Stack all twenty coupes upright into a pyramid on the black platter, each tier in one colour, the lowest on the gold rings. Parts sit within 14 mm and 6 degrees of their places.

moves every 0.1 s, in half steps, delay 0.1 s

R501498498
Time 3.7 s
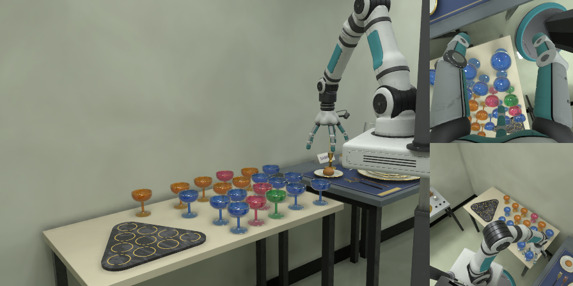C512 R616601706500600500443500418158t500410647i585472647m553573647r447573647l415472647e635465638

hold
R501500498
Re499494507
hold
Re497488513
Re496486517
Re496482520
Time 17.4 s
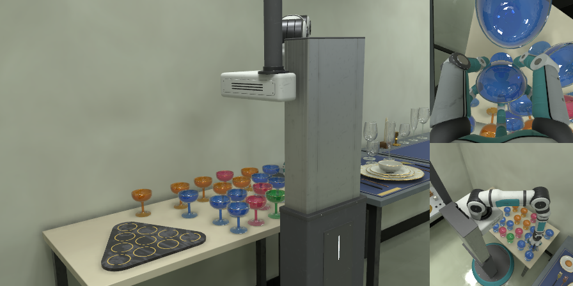C512 R588640720500600500401500490078t500452646i545486646m528538646r472538646l456486646e583477702

R494392482
R485398468
R473412455
R456434438
R439452426
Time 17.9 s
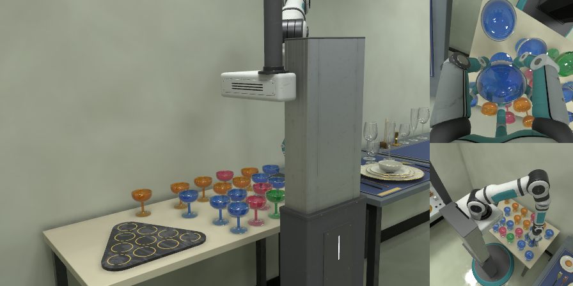C512 R584612713500600500401500490078t500452646i545486646m527538646r472538646l456485646e578448693

R425468422
R418480424
R415488424
R412490424
R410492430
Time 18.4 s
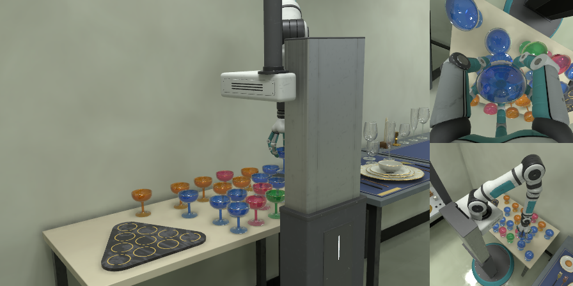C512 R564606692501600500401501490078t500452646i545486646m527538646r472538646l456485646e561441691

R410494430
R410498430
R410498430
R410500430
R410502430
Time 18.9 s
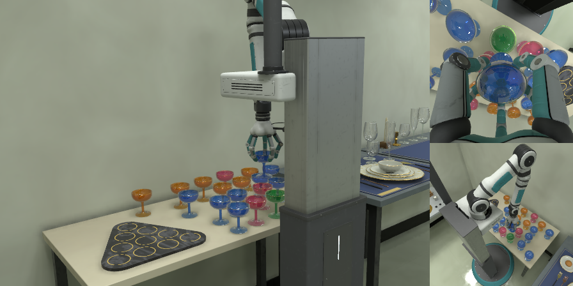C512 R539605674501600500401501490078t500452646i545486646m527538646r472538646l456485646e531442685

R411506431
R411508431
R413510430
R411510428
R411510431
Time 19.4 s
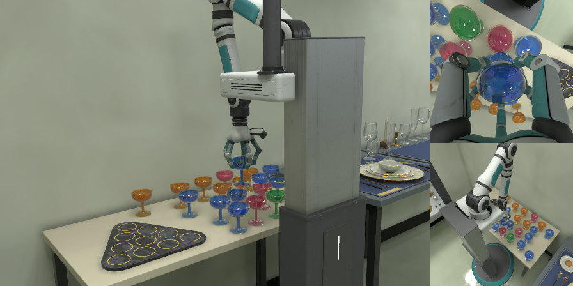C512 R516607655501600500401501490078t500452646i545486646m527538646r472538646l456485646e500445663

R411510431i481505495r513486495l516506496
R411508431
R411508431
R410506433
R410504433
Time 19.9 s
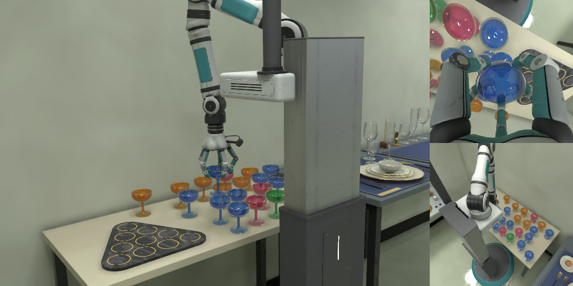C512 R492610636501600500401501490078t500453646i545485646m528538646r472538646l456486646e485446636

R410504433
R411504431
R411502431
R411502431
R411504431
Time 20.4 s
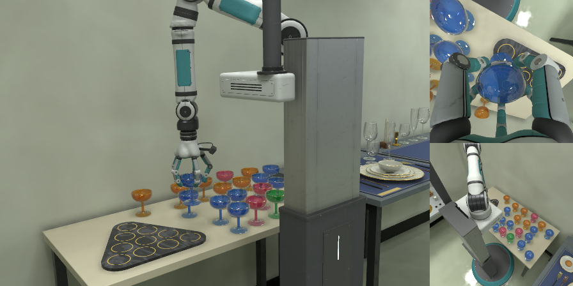C512 R470612620501600500401501490078t500453646i545485646m528538646r472538646l456486646e482448619

R411506431
R411506431
R414510431
R414514431
R414520434
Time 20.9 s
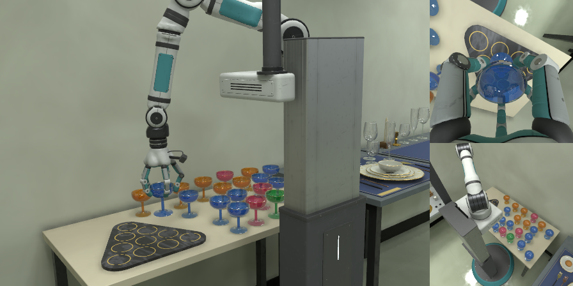C512 R444615599501600500401501490078t500453646i545485646m528538646r472538646l456486646e479457603

R416526435
R419534435
R423544439
R429550444
R443550453
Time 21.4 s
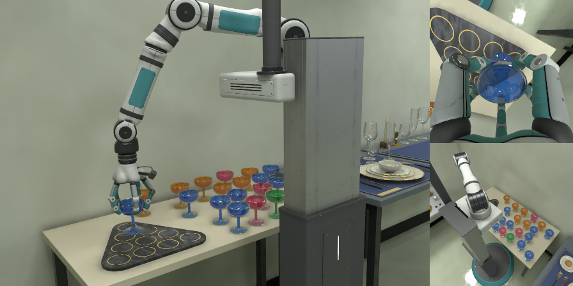C512 R424623583501600500401501490078t500453646i545485646m528538646r472538646l456486646e475473596

R456544465
R473532479
R486518488
R497506495
R501500498r512485495l516504496
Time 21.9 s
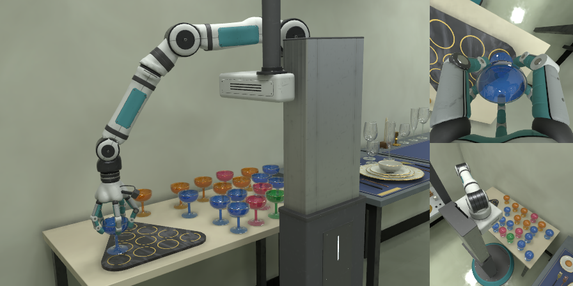C512 R413634575501600500401501490078t500453646i545485646m528538646r472538646l456486646e474491592

hold
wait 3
R503496503
hold
hold
hold
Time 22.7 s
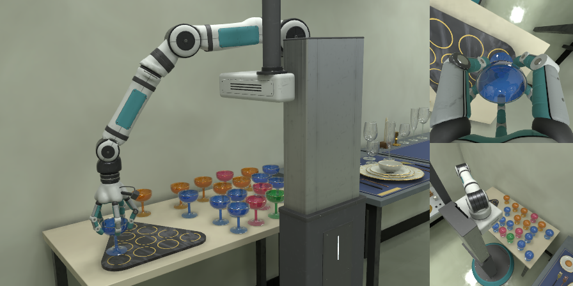C512 R413634575500600500401500490078t500452646i545485646m528538646r472538646l456485646e474491593

R503516503
R503534503
R503536503
R502526501
R504516501
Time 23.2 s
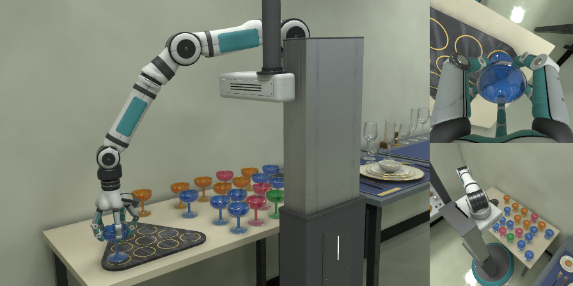C512 R413641575501600500401501490078t500452646i545485646m528538646r472538646l456485646e475498593

R503508500t500509498i485504496m491489497r510489496l513504497
R503502500t500503499i495501499m497496499r503496499l504501499
Rt500499500i501500500m500501500r500501500l499500500
hold
Rm500501500r500501500
Rt500499500i501500500m501501500r500501500l499500500
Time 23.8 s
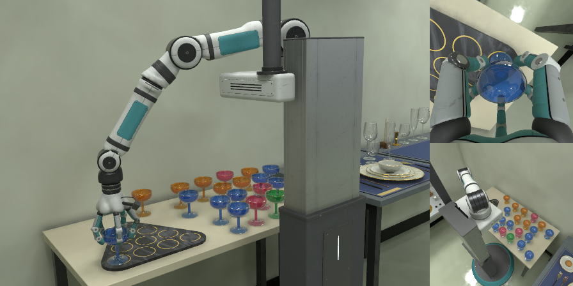C512 R413643575500600500401500490082t500451646i547485646m528539646r471540646l454485646e475500593

Rt500497500i503499500m502502500r498502500l497499500
Rt500496500i504498500m503503500r498503500l496499500
Ri503499500m502503500
Rt500499500
R503496500
R503486500
R502474501l499500500
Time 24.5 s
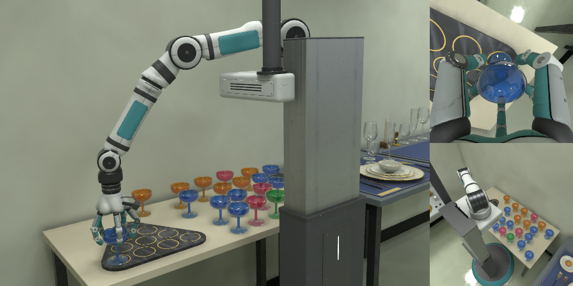C512 R413642575500600500401500490089t500447646i550484646m531542646r469543646l450484646e475499593

R503458503
R506444508t500498500i502499500m501502500r499502500l497499500
R516434524t500495500i505498500m503505500r497505500l494498500
R526432544t500495500
R535440567
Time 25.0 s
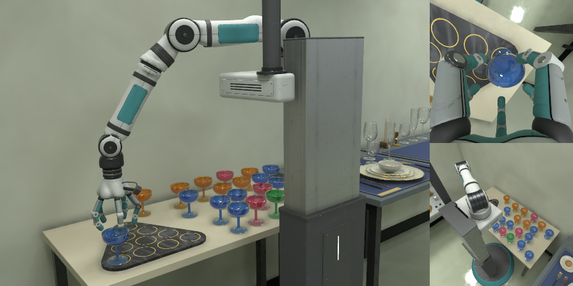C512 R415629579500600500401500489096t500444646i553483646m533545646r468545646l447483646e474487594

R544452583
R549470593
R552484596
R554496597
R551500597
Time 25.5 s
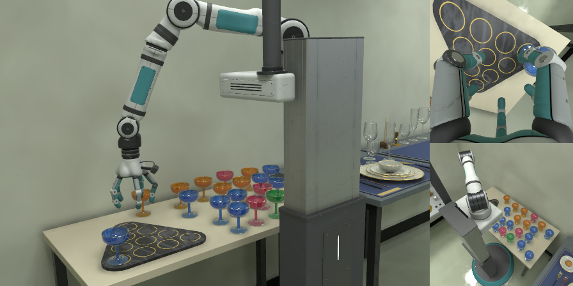C512 R427621602500600500401500490100t500442646i555482646m534547646r466547646l444482646e474469606

R551502597
R552504596
R552506596
R551506597
R552508596
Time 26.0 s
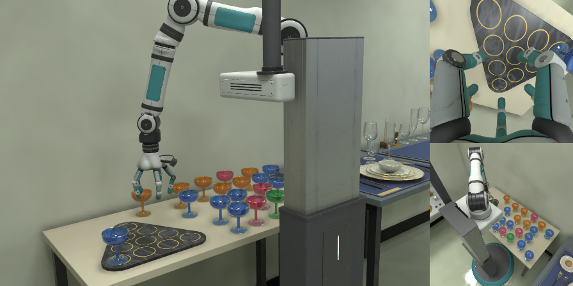C512 R441622630500600499401500489100t500442646i555482646m534547646r466547646l444482646e476464627

R552510596
R552510596
R552510596
R552512596
R552516593
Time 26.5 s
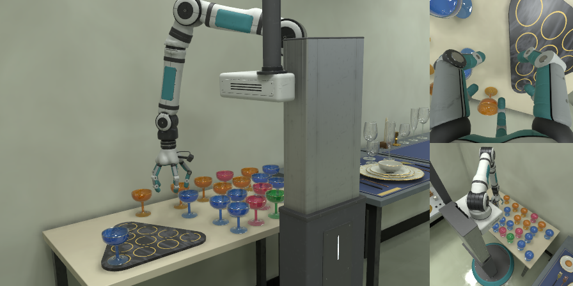C512 R454626656500600499401500489100t500442646i555482646m534547646r466547646l444482646e480465647

R549524590
R546530585
R539530571
R531528556
R521520537
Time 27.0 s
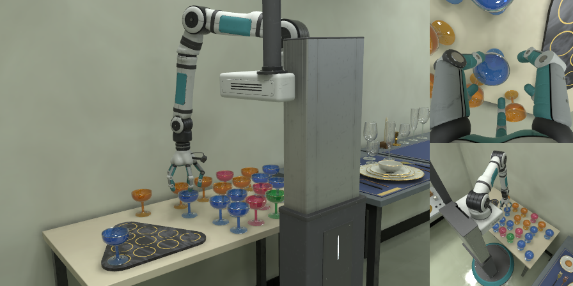C512 R464633675500600499401500490100t500442646i555482646m534547646r466547646l444482646e485471661

R514514520
hold
R503500503
R503498500
hold
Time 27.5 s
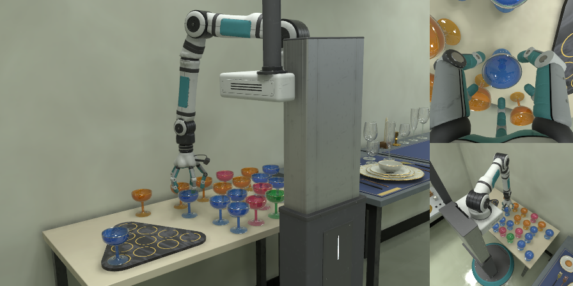C512 R465635680500600500401500490100t500442646i555482646m534547646r466547646l444482646e487474665

hold
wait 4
R503522497t500502500i497501500m498497500r502497500l504501500
R501544496t500506500i492503500m495493500r505493500l509503500
R503548497t500503500i497501500m498497500r501497500l503501500
R501536498t500505500i494502500m497495500r503495500l505502500
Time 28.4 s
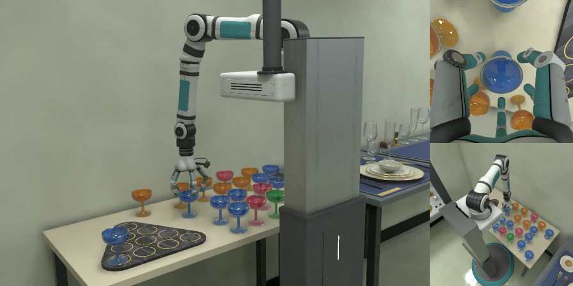C512 R466640679501600500401500490095t500444646i553483646m532545646r468545646l448483646e486479666

R503518500t500499500i502499500m501501500r499501500l498499500
Rt500499500
hold
R503498500t500502500i498501500m499499500r501498500l502501500
Rt500505500i495502500m497496500r503496500l505502500
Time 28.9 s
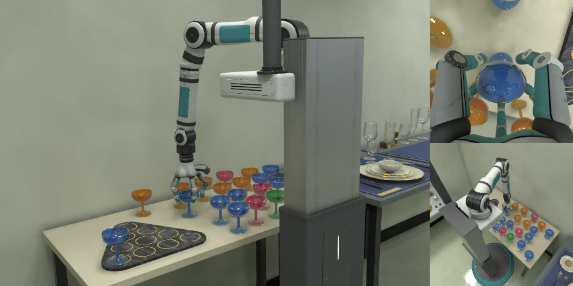C512 R466645679500600500401500490091t500446646i551483646m531543646r468543646l449483646e486484666

hold
Rt500505500i495501500m497496500r503496500l504501500
Rt500505500i496501500m498497500r503497500l504501500
Rt500505499i493502499m496494499r505494499l507502499
Rt500511498i485505497m491487497r510487497l515505497
Rt500515496i479507494m487482494r513481494l521507494
R501496498t500515496
R501486498l519506495
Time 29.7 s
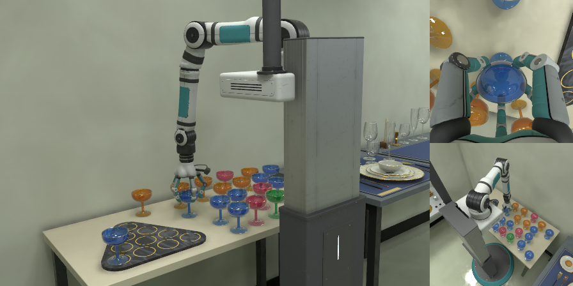C512 R466646679500600500401500490079t500452646i545486646m528538646r472538646l456486646e486484666

R501472498r512484494l518506495
R500454497i481506494
R498438490t500513497i481506495m488484495l517506495
R484428473
R468428451500498500500
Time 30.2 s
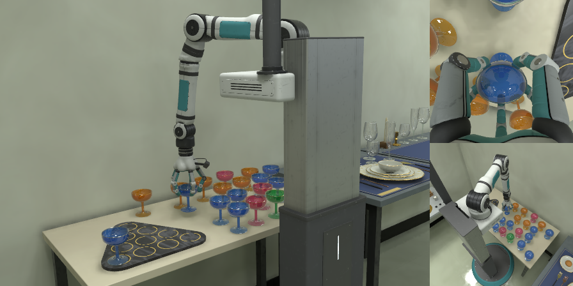C512 R465637678500600500401500490078t500452646i545486646m528538646r472538646l456486646e486475664

R452440430500494500500
R443454419500492500500
R440468414500492500500
R440478411499490502500
R438486409499490502500
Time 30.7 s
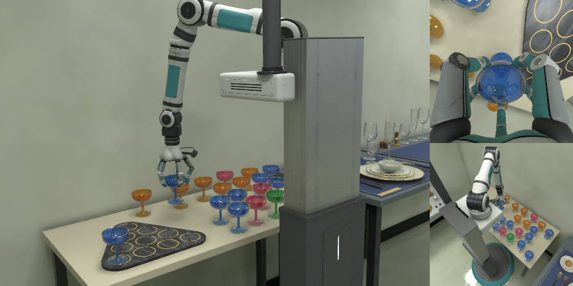C512 R452623660500600501401500485078t500452646i545486646m528538646r472538646l456486646e481463648

R438490409499488502500
R438494409500488500500
R438496409500486500500
R437498408499486502500
R437502408499488502500
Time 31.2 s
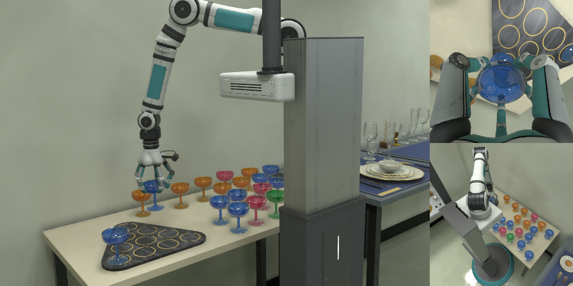C512 R435621636500600501403500474078t500452646i545486646m528538646r472538646l456486646e476465629

R438506409499488502500
R437508411499486502500i482505495m488485495r512485495
R442520415500488500500
R445530420500490500500
R456538435499492502500
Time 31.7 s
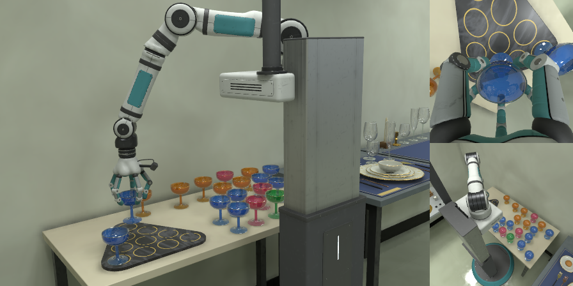C512 R416626610501600501407501462078t500452646i545486646m528538646r472538646l456486646e472479611

R468536451499492502500
R482530471
R492518485499496502500
R500508494
hold
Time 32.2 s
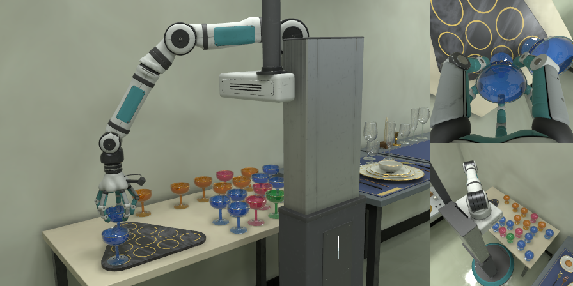C512 R410634600500600500410500457078t500452646i545486646m528538646r472538646l456486646e471490607

hold
hold
R502516501
R499532502
R502536501
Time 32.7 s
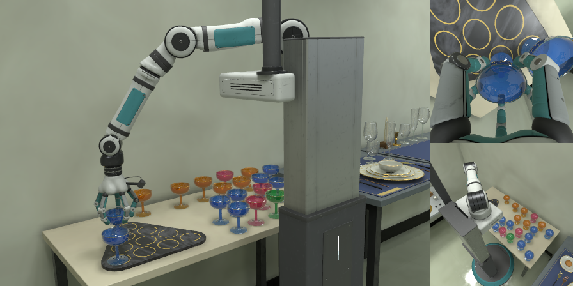C512 R409638600500600500410500457078t500452646i545486646m528538646r472538646l456486646e472494607

R502526501
R503516500
R503508500t500510498i486504497m491488497r510489497l513505497
Rt500503499i495501499m497496499r503496499l504502499
Rt500499500i501500500m500501500r499500500l499500500
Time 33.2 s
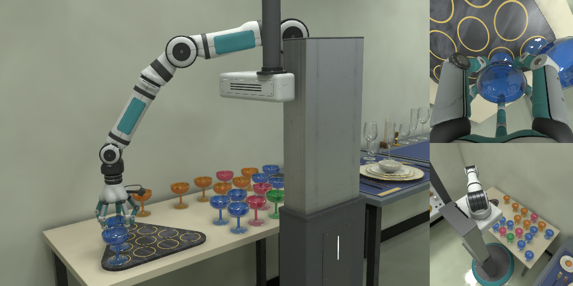C512 R409643600500600500410500457079t500452646i545485646m528538646r472538646l456486646e472499607

hold
Rt500499500m500501500r500501500
Ri501500500r500501500l499500500
Rt500497500i502499500m502502500r499502500l497499500
Rt500497500i504498500m502503500r498503500l496499500
Ri503499500l497499500
Rl498499500
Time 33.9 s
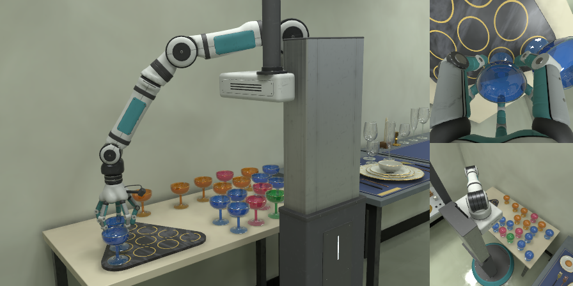C512 R409642600500600500410500457086t500448646i548485646m530541646r470541646l452485646e472499607

R503496500
R503486500
R503472500l499500500
R506454500
R511440502500502500500t500498500i502499500m501502500r499502500l498499500
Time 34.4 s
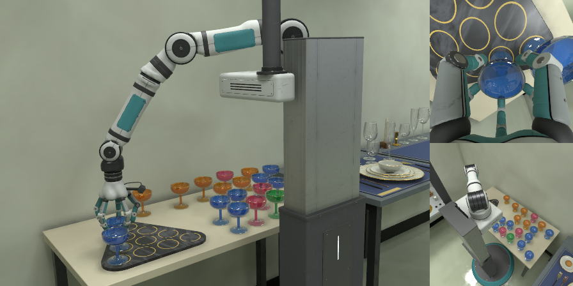C512 R409639600500600500410500457089t500447646i550484646m531542646r469542646l450484646e472496607

R533430510t500495500i505498500m503505500r497505500l495498500
R558430519500502500500t500495500i505498500l495498500
R583442527500502500500m503503500
R597458531500504500500i502499500
R607476535501506498500
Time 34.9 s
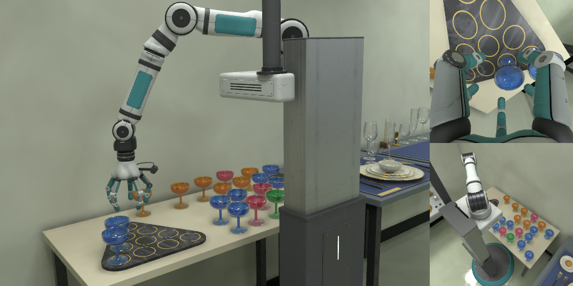C512 R423623605499600500409499459099t500442646i555482646m534547646r466547646l445482646e473473609

R610488535501508498500
R610498535500508500500
R610502535500508500500
R610504535500508497500
R610506535500510497500
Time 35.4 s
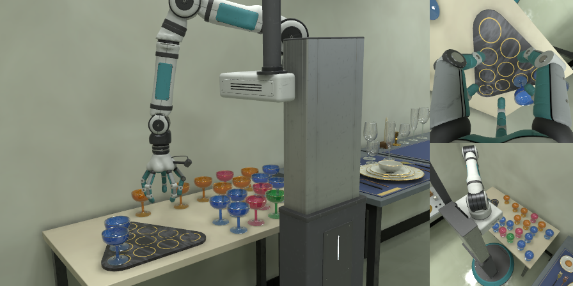C512 R451621614499600500406499465100t500442646i555482646m534547646r466547646l445482646e476460615

R609508536500510500500
R609510536500510500500
R610512535500510500500
R610512535500510500500
R609514536500510500500
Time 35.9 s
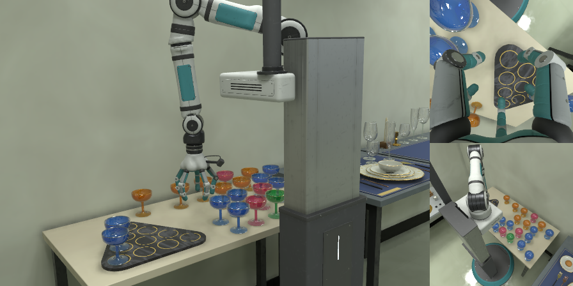C512 R483625625499600500403499475100t500442646i555482646m534547646r466547646l445482646e477460626

R607518535500510500500
R606524534501508498500
R600530531501506498500
R586532527500506500500
R567530521500506500500
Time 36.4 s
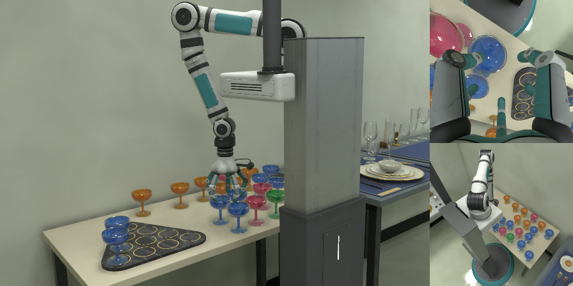C512 R509632634500600499402500482100t500442646i555482646m534547646r466547646l445482646e477473645

R544524514
R526516507
R513508503
hold
R503498500500502500500
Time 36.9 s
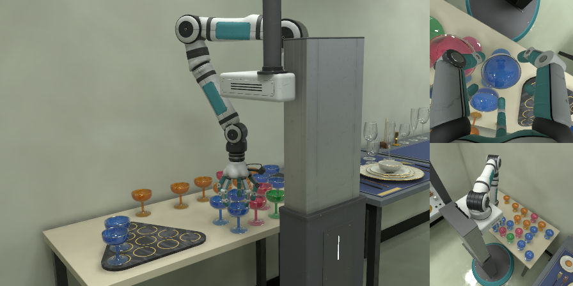C512 R515636636500600500401500484100t500442646i555482646m534547646r466547646l445482646e479479652

hold
hold
R503522500i499500500m499500500r500499500l501500500
R501542498t500504500i494502500m496495500r503495500l506502500
R503544500t500501500i499501500m499499500r501499500l501501500
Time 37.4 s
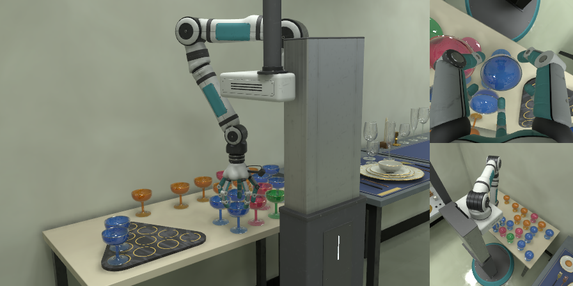C512 R515639636500600500401500485100t500442646i555482646m534547646r466547646l445482646e479481652

R503532500t500502500i498501500m499498500r501498500l502501500
R503518500t500508499i490503499m494491499r506491499l510503499
Rt500501500i499500500m500499500r500499500l500500501
hold
Rt500501501i501500501m499500501r501500501l500500501
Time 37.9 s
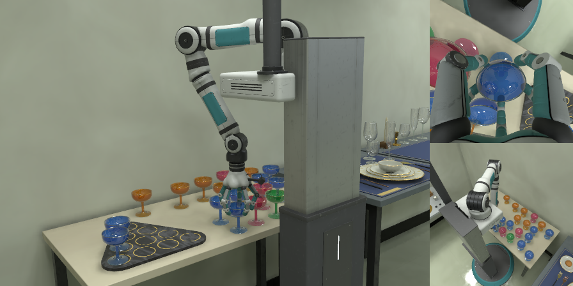C512 R515645636500600500401500485089t500446646i549484646m531542646r469542646l450484647e478489652

Rt500505500m497496500r503496500l505502500
Rt500505500i499500500m497496500r503496500l505502500
Rt500505500i501500500m497496500r503496500l505502500
Rt500505500i492503499m496494499r504494499l507502499
Rt500511498i483505496m490487496r509487496l515505496
R503496500t500516495i477507493m486481493r513481493l521507493
